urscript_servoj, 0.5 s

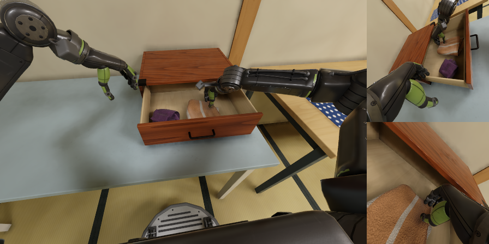R joints 101 47 -109 102 58 -56 66, 569 -201 49, 6 0 -100, 100 4 6, 25, tips 14 23 125, 21 63 126, 4 64 125, -12 65 122, -28 68 109. L joints 87 45 -57 102 91 -84 5, 480 136 209, 0 0 -100, -61 79 0, 66, tips 15 -6 125, 21 -87 126, 4 -87 125, -13 -87 122, -28 -90 109. Torso joints 259. Base. Head -8 49. Camera 96 -10 465, 65 -9 -75, -14 -99 0
servoj([1.7636, 0.8249, -1.8959, 1.7855, 1.0085, -0.9810, 1.1521]) # right
rq_move(187) # right
set_thumb([0.014, 0.023, 0.125]) # right
set_index([0.021, 0.063, 0.126]) # right
set_middle([0.004, 0.064, 0.125]) # right
set_ring([-0.012, 0.065, 0.122]) # right
set_little([-0.028, 0.068, 0.109]) # right
servoj([1.5109, 0.7789, -0.9944, 1.7820, 1.5848, -1.4575, 0.0814]) # left
rq_move(80) # left
set_thumb([0.015, -0.006, 0.125]) # left
set_index([0.021, -0.087, 0.126]) # left
set_middle([0.004, -0.087, 0.125]) # left
set_ring([-0.013, -0.087, 0.122]) # left
set_little([-0.028, -0.090, 0.109]) # left
set_torso([0.259])
set_base([0.000, 0.000, 0.0000])
set_head([-0.1397, 0.8561])

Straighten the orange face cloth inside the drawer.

servoj([1.7462, 0.8154, -1.9020, 1.7676, 1.0076, -0.9738, 1.1573]) # right
rq_move(245) # right
set_thumb([0.015, 0.025, 0.125]) # right
set_index([0.021, 0.051, 0.126]) # right
set_middle([0.004, 0.054, 0.126]) # right
set_ring([-0.012, 0.054, 0.122]) # right
set_little([-0.028, 0.057, 0.110]) # right
servoj([1.5115, 0.7766, -0.9951, 1.7781, 1.5847, -1.4582, 0.0799]) # left
rq_move(79) # left
set_thumb([0.015, -0.006, 0.124]) # left
set_index([0.021, -0.087, 0.125]) # left
set_ring([-0.013, -0.088, 0.122]) # left
set_little([-0.027, -0.090, 0.109]) # left
set_base([0.000, 0.000, 0.0003])
